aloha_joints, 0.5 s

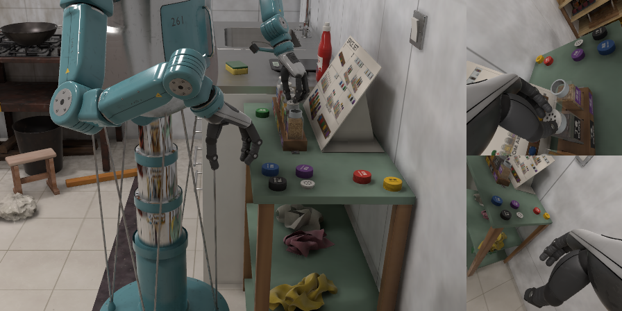R joints 17 34 4 103 65 -95 -47, 422 -309 213, 0 0 -100, 50 86 0, 54, tips 15 12 124, 21 81 126, 4 81 125. L joints 12 91 -62 132 4 -29 71, 280 334 136, 0 1 -100, -94 34 0, 16, tips 15 -32 124, 21 -63 125, 4 -64 125. Torso joints 480. Base. Camera 912 -1187 680, -44 80 -41, 87 49 1
[0.201, 1.593, -1.085, 2.302, 0.070, -0.511, 1.241, 0.17, 0.015, -0.032, 0.124, 0.021, -0.063, 0.125, 0.004, -0.064, 0.125, 0.303, 0.586, 0.068, 1.790, 1.141, -1.651, -0.815, 0.56, 0.015, 0.012, 0.124, 0.021, 0.081, 0.126, 0.004, 0.081, 0.125, 0.480, 0.000, 0.000, 0.000]

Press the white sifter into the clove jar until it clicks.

[0.193, 1.562, -1.093, 2.266, 0.046, -0.502, 1.245, 0.21, 0.015, -0.029, 0.125, 0.021, -0.064, 0.126, 0.004, -0.063, 0.125, 0.308, 0.585, 0.064, 1.787, 1.139, -1.651, -0.814, 0.56, 0.015, 0.013, 0.124, 0.021, 0.081, 0.126, 0.004, 0.081, 0.125, 0.479, 0.000, 0.000, 0.000]
